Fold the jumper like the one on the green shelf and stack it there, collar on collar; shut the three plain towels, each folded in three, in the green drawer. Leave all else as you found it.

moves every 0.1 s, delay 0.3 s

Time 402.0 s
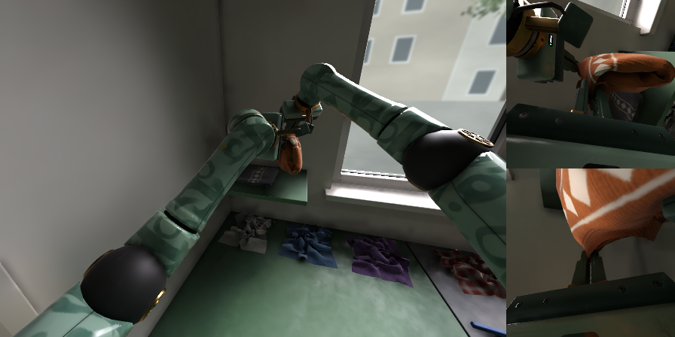C522 R534527414486566574403507476005e573521314 L525529387541524588490597478009e463554291 E488522

B522501500
B521501500
B521501500
B520500500
B520500500
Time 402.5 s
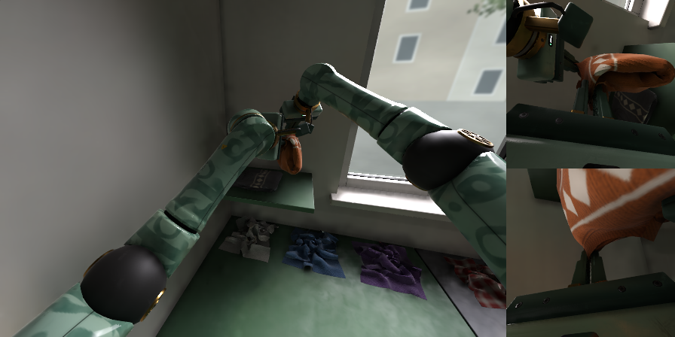C522 R534527414486566574403507476005e573521313 L525529387541524588490597478009e463554290 E488522

B517501500
B515501500
B513500500
B510500500
B506500500
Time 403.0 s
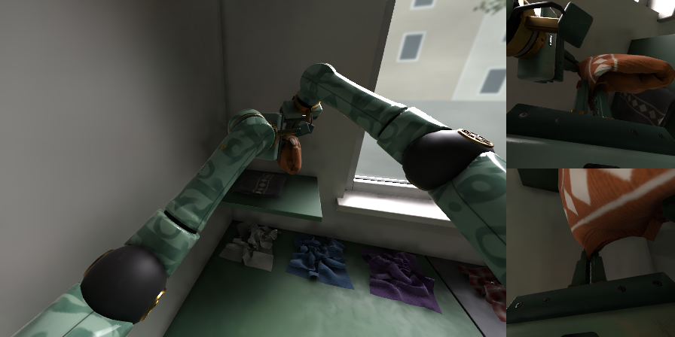C522 R534527413486566574403507476005e573521313 L525529387541524588490597478009e463554290 E488522

B503500500
hold
hold
hold
hold
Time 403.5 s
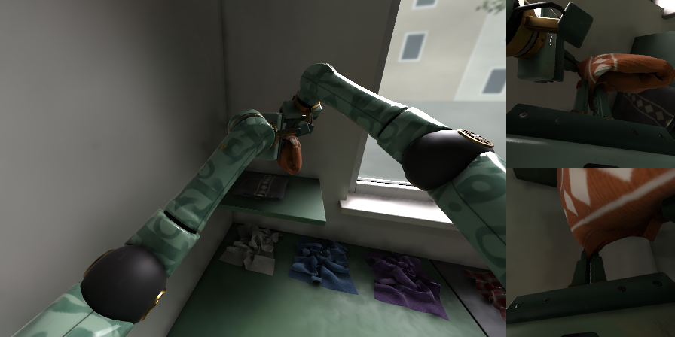C522 R534527414486566574403507476005e573521314 L525529387541524588490597478009e463554292 E488522

R499501499 L499502499
R498503499 L498505500e494501501
R497505500 L496510501499499500500e490500503
R496507501 L495512501498499500500e489500503
R496508501499499500500 L495513501498499501500e489501502
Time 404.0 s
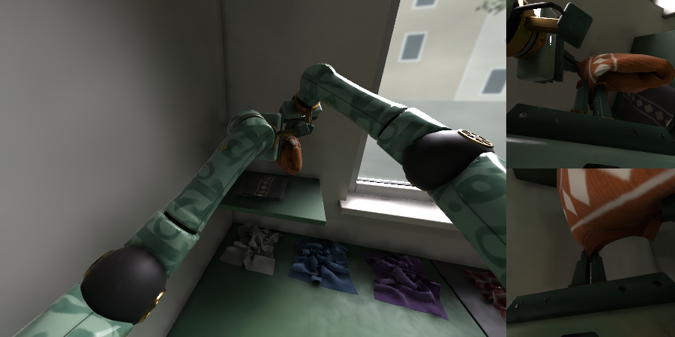C522 R534528413486566574403507476005e573521314 L525530387541524588490597478009e463555292 E488522

R497507501 L496513501498499501500e489499502
R497507500 L495513501e488500502
R496508500500500499500 L494513501499499500500e491503501
R496508501 L494513502
R496508501 L494513502499499501500
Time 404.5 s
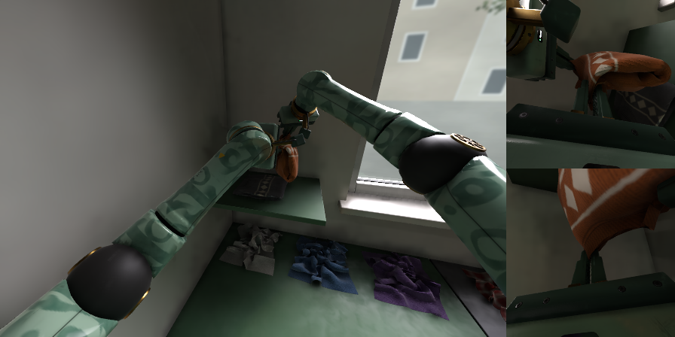C522 R532532414485566573403506475005e572523315 L522537388539526588489596476009e457555293 E488522

R497508500 L494513502
R497507500 L494512501
R497507500 L494513501
R496507500 L494513501
R497506500 L494510502
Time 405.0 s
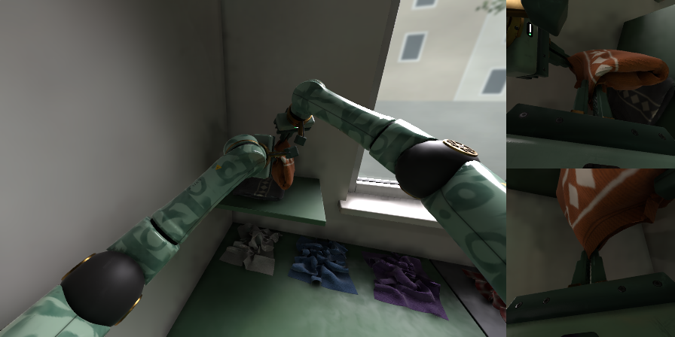C522 R530537415486567573403507475005e572525316 L519545389538527588489596475009e453558293 E488522

R498504500 L496507501
hold
hold
L499499499
hold
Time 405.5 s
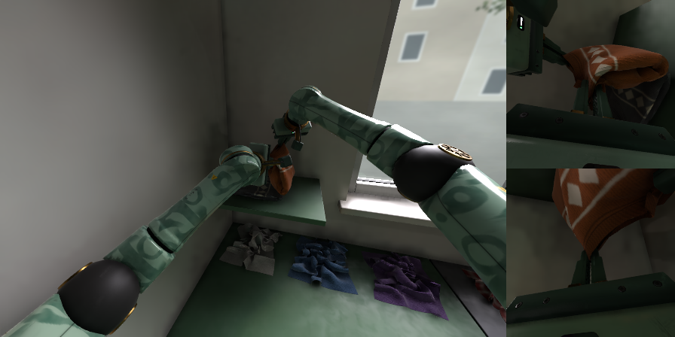C522 R529540415486567573403507475005e572527316 L517550391538528588489596475009e451562292 E488522

hold
Le507508498
Le515515495
Le520517493
Le521514492
L499500499e522512492
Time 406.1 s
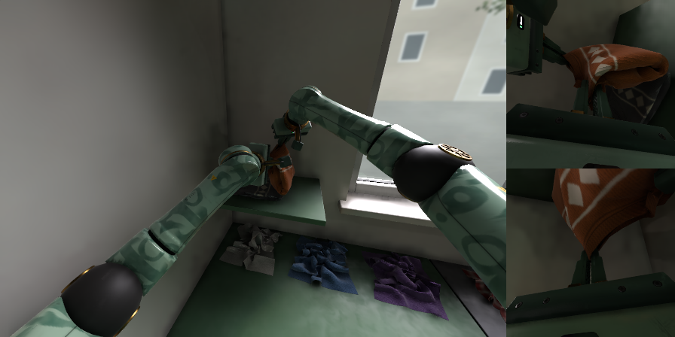C522 R529540415486567573403507475005e572527316 L516550390538528588489596475009e452563292 E488522

L499501499e521510492
Le514507494
hold
hold
hold
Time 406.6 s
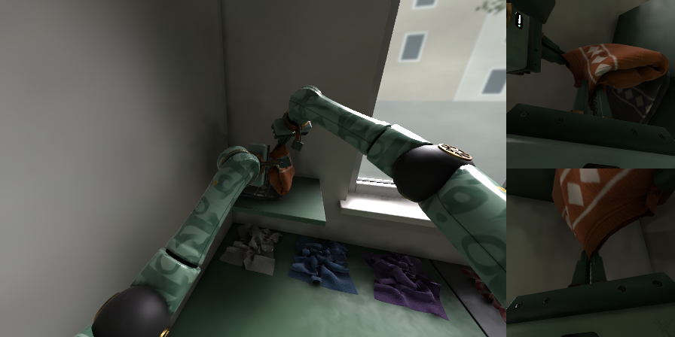C522 R529540415486567573403507475005e572527316 L516550390539528588489596475009e463570288 E488522

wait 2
R496503500 L496501499498500500500
R491508501500499501500 L492504500e492501502
R485513503 L488507500498499500500e485502503
R481517504499499501500 L485510500497499501500e481502503
R480519503499499502500 L484510500496499501500e481500503
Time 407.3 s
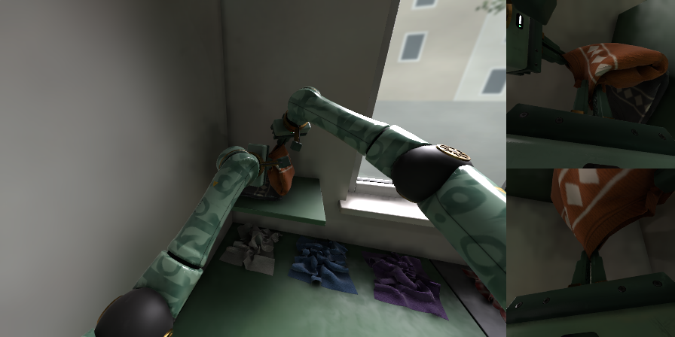C522 R527541415486567573403507475005e571527316 L515550391538528588489596474009e464571288 E488522

R480518502500499502500 L485509501496499501500e481499503
R484514502 L488507500e485499503
R489510502500499501500 L491506500498500501500e489500501
R494505500 L495503499e494499501
hold
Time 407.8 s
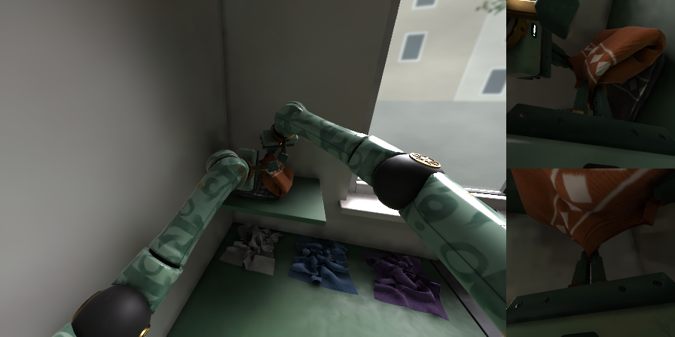C522 R518550417483567572404504474005e565531318 L508556391536533587488594469009e455572290 E488522

R500499499
hold
hold
hold
hold
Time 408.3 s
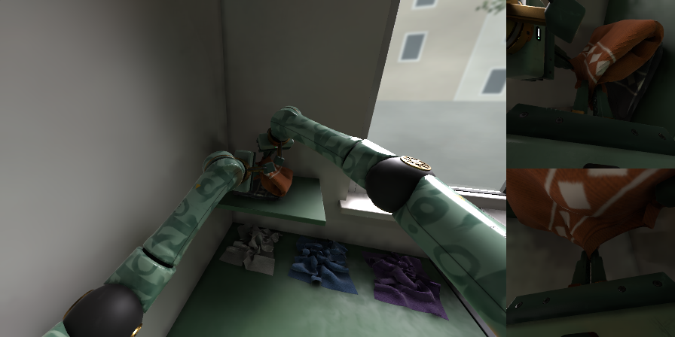C522 R515553418482567572404503473005e563532318 L506557391536534587487594468009e451572290 E488522

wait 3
Le505502499
Le513506496
L500500499e520508494
Le522508493
Le523507493
L499501500
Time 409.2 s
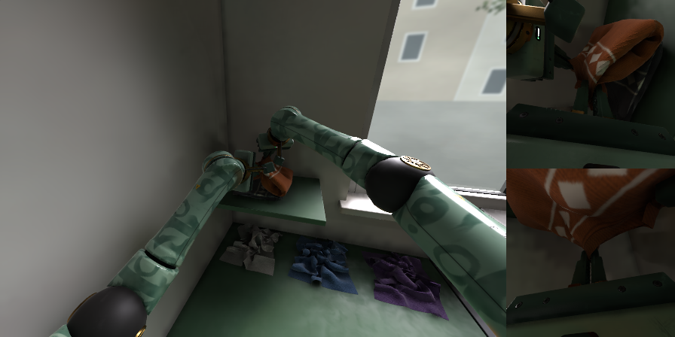C522 R516553418482567572404503473005e563532318 L506557391536535587487594468009e454573289 E488522

Le508501497
hold
hold
hold
hold
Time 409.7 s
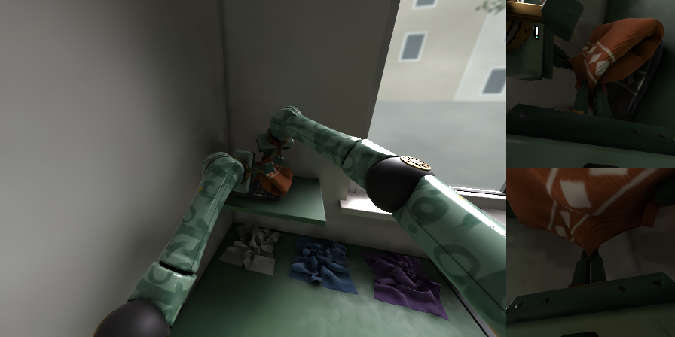C522 R515553418482567572404503473005e563532318 L506557391536534587487594468009e463576286 E488522

R495503500 L496502499499499500500
R490508501500499501500 L491506500498499500500e490502502
R485515502500499502500 L486512501498499501500e482504502
R483519502499499502500 L484516502498499501500e480505502
R485522501 L486519501498499501500e480506501
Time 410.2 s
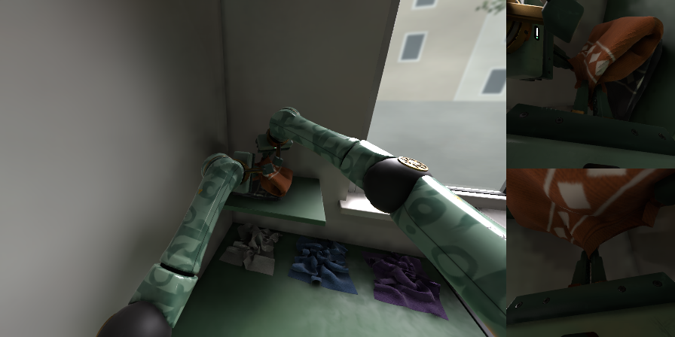C522 R514554418482567572404503473005e562533318 L505558391535535587488594467009e463576286 E488522

R488523500500499501500 L488519500498499501500e481506501
R492520500 L492516500498500501500e485505500
R495515499 L495512500e490503500
R497507499 L498506499e495501500
L499502499499500500500
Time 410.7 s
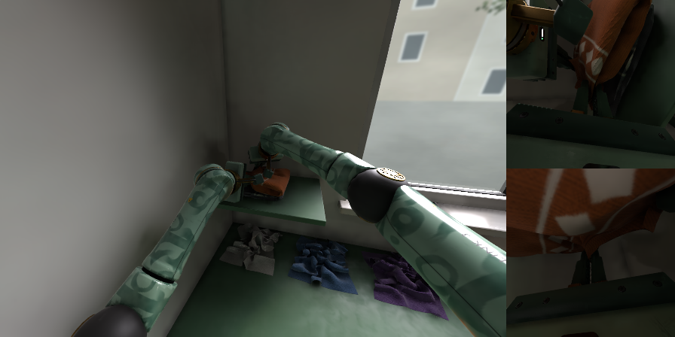C522 R507565419479567571404500471005e556538319 L498568392533538586486592464009e453579287 E488522

R500500499
hold
hold
hold
hold
R499500499
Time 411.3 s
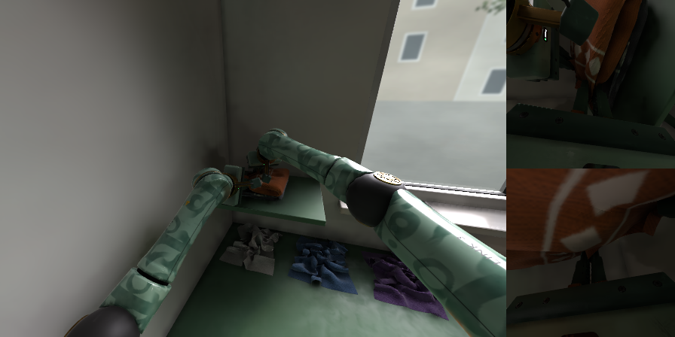C522 R506568419479567571404500471005e556540319 L497570392534539586486592464009e450580287 E488522

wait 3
R499500500500500500510
R498500500
R497500499
R497499499500500501507
R497500499
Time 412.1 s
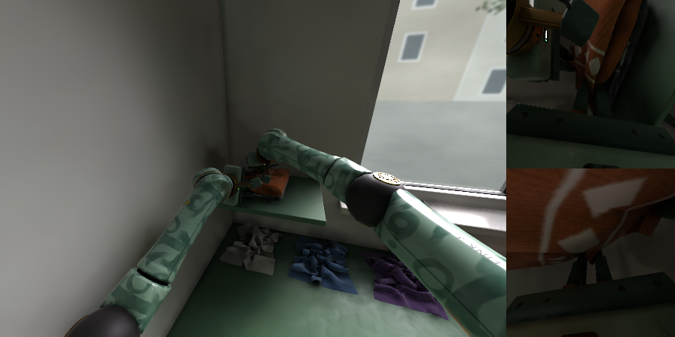C522 R505568419479567571404500471015e556540319 L497570392533539586486592464009e450580287 E488522

R498500499
hold
hold
hold
hold
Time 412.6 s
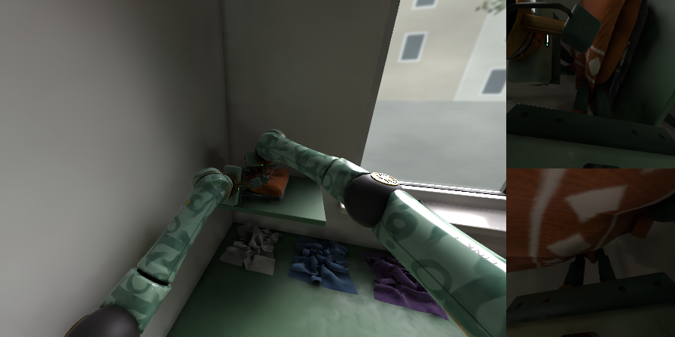C522 R504568419478567571404500471022e555540319 L497570392533539586486592464009e450580287 E488522

R496499500
R491499500501500500500
R487498499502499500500
R485497498
R486493497501499500500
R487489496
R494487495
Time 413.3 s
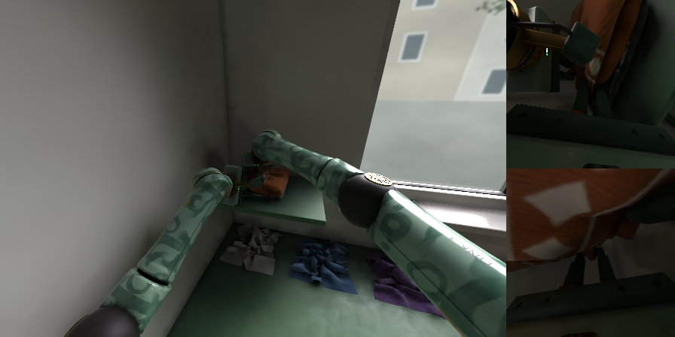C522 R500568419478566572404500471022e552540319 L497570392533539586486592464009e450580287 E488522

R499487493499500500503
R504486493499501499500
R505486493
R508486492499500500500
R510486491499500500500
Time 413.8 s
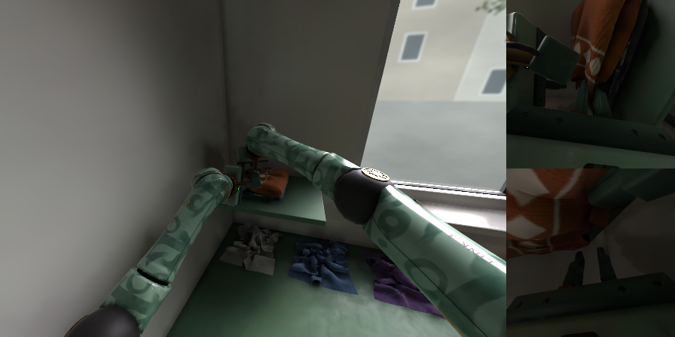C522 R496562416478566572405500470025e549538318 L497570392533539586486592464009e450580287 E488522

R511486491499501500500
R510487492498501500503
R510487492e513491499
R511488492499500499500e515491498
R511489492498501499500e512493497
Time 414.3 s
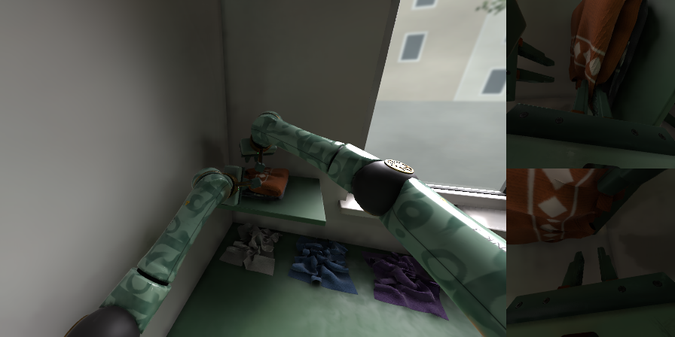C522 R501555412479567571404500471026e557534318 L497570392533539586486592464009e450580287 E488522

R510490492e510493499
R511490491498501500500
R511491491497500499503
R512491492
R512491491498501499500
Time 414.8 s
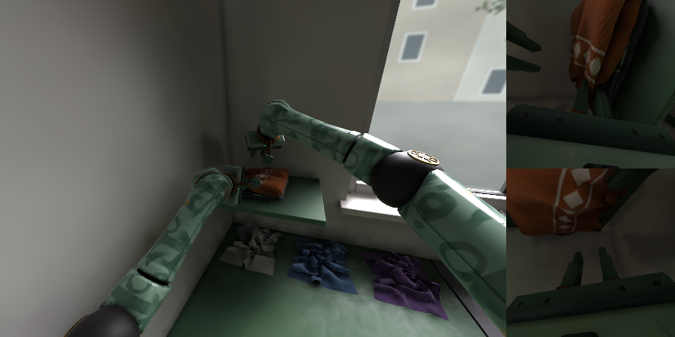C522 R507549408480569570404500473028e564530318 L497570392533539586486592464009e450580287 E488522

R513492491
R513492491498501500500
R514492492497501500500
R513493492
R511495493498501499500
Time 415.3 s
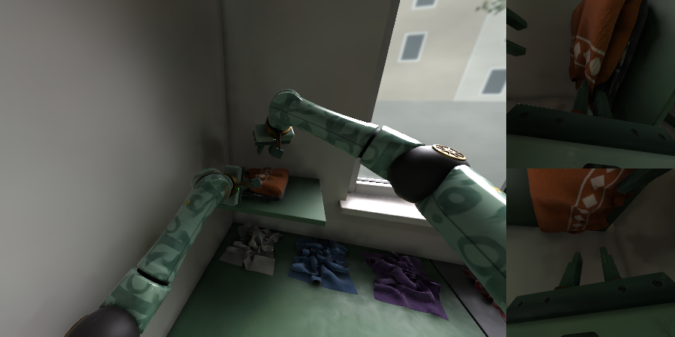C522 R513545403482572567404501474031e571527317 L497570392533539586486592464009e450580287 E488522

R508497494
R505498497
hold
hold
hold
